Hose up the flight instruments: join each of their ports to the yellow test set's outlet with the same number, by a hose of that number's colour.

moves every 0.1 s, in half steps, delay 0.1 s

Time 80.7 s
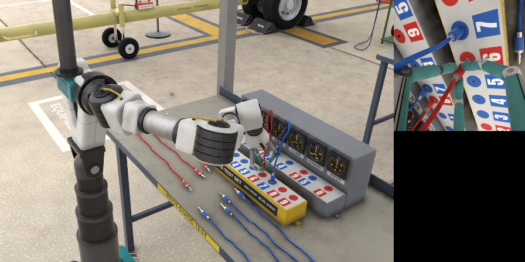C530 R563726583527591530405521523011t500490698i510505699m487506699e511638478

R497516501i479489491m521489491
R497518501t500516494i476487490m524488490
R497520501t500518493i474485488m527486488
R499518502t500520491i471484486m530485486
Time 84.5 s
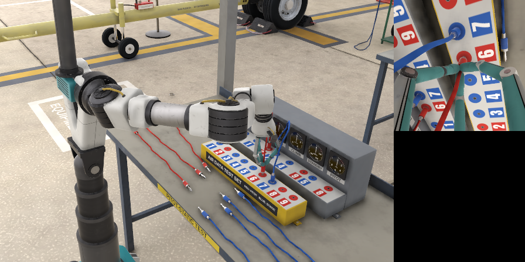C530 R564723583512598513402509520002t500495699i507503699m493505699e519630492

R496528500
R496540500
R496550498
R498550499
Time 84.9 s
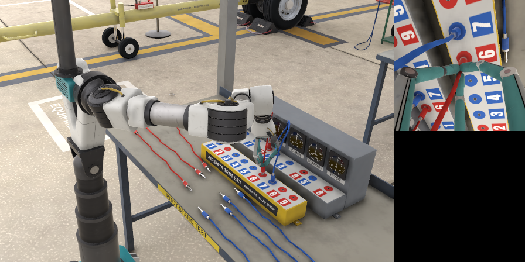C530 R564724583512598513403509520002t500495699i507503699m493505699e519631492

R497536501
R497530501
R497518501
R497512501
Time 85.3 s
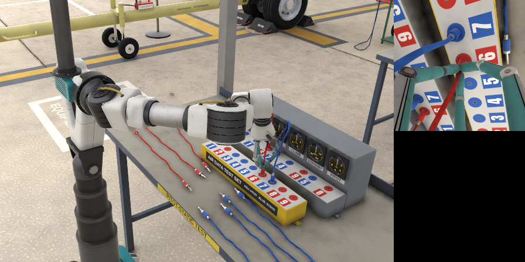C530 R564726583513598513403510520002t500494699i507502698m493505699e519632493

hold
R496512500
hold
hold
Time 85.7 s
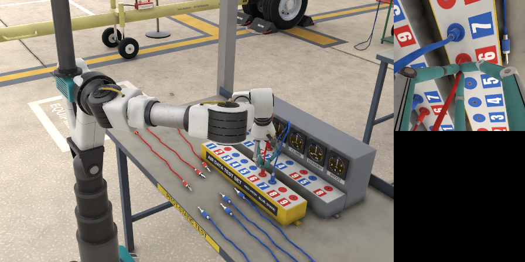C530 R564726583512598513402509520002t500494699i507502698m493505699e519632493

R497508501t500530486i464481480m536478479
R498504499t500513493i481491491m519488490
R498498499500500500500t500493499i502503499m498500498
R497492496501500498500t500486500i510508501m490505500
R488478488504500496500t500485502i511509502m488506501
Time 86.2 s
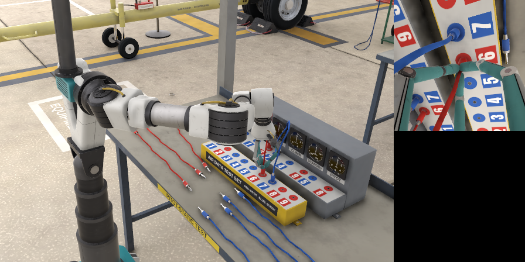C530 R564726583512598513402509520003t500493698i508502698m492505698e519632493

R473464473508500493500i510507502
R452462449512500490500t500498501i503502501m497502501
R434466427514502489500t500501500i499500500m501500500
R426474410520514496500i498499500
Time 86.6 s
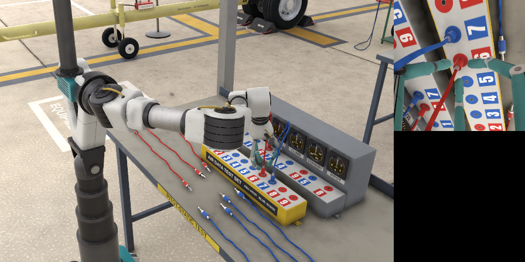C530 R561722580515598516403511521031t500479700i519511700m481511699e515633485

R425480403524530510500
R435490405531554531500
R446504411534572553500
R459520420534584566500e409548435
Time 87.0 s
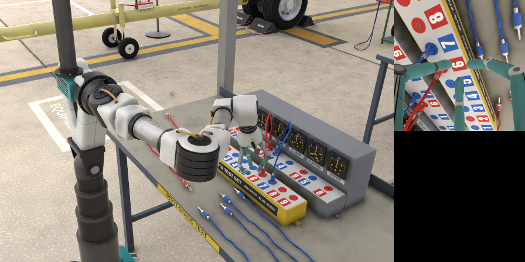C530 R549719565515595527407505535028t500480700i517510700m483510699e497643464

R471536428532588576500e431540455
R479548438524588581500e459528475
R487556445520586586500
R492560449512582589500
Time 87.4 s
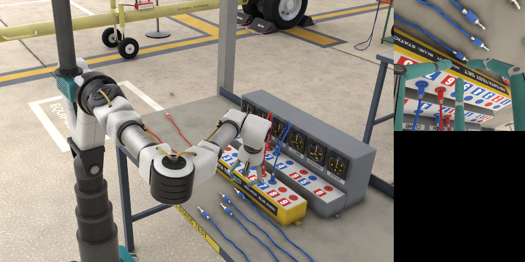C530 R542724554495590543440463571027t500480700i517510700m483510699e484649455

R494564450506580592500
R495566451499576596500
R494566453495570596500
R496560458492560588500
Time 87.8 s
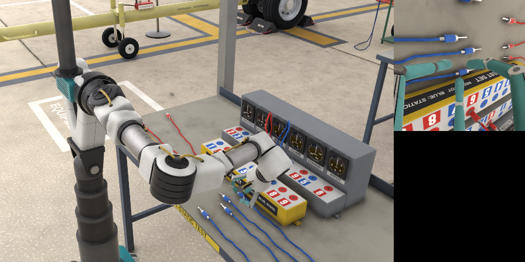C530 R540734546473579556504443582027t500480700i517510700m483510699e487648456

R496548467490548575500
R497530479493530550500e550492543
R495514491497516525500
R495502497
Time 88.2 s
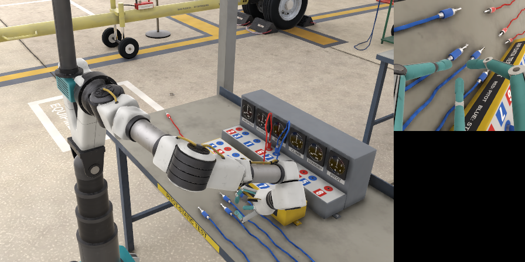C530 R539742540458565563551459576027t500480700i517510700m483510699e497645464

hold
hold
hold
hold
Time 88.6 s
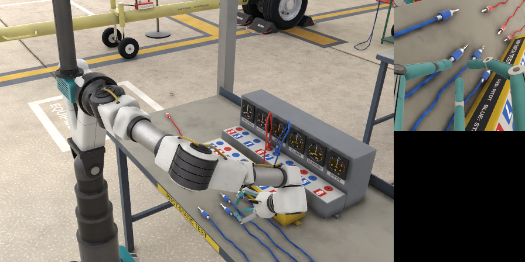C530 R539743540457564564554461575027t500480700i517510700m483510699e497646464

hold
R495496502
hold
hold
R496496500
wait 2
R475508514495510497500
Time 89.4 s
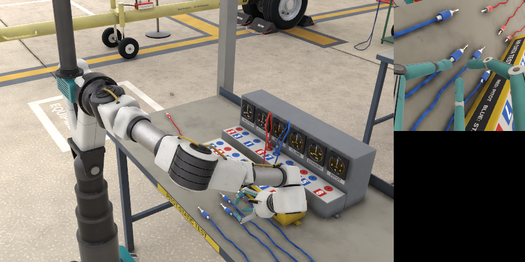C530 R538742540457564564554461575027t500480700i517510700m483510699e497646464

R456518530491520496500
R446526538489524495500
R451528536491522496500
R467532526
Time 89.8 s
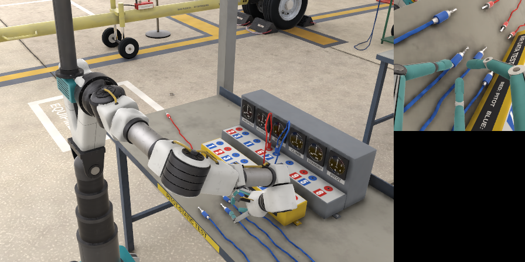C530 R534745543463567565559463572027t500480700i517510700m483510699e491648460

R481532515
R490522506
hold
R496504503
